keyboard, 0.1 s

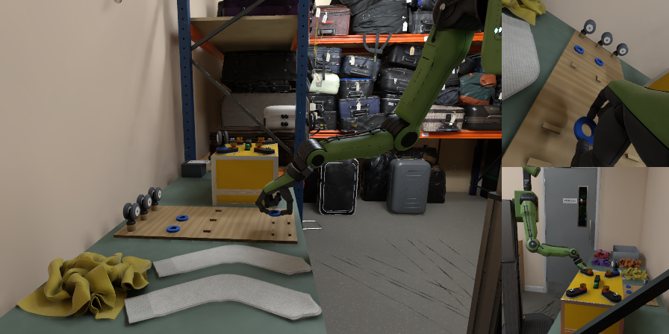R 71 339 897, 0 100 0, -96 0 29, 20, tips 17 22 107, 17 70 108, 6 44 64, -10 42 57. Base. Camera 391, 0 20 98, 100 0 0

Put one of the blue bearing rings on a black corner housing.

> x15
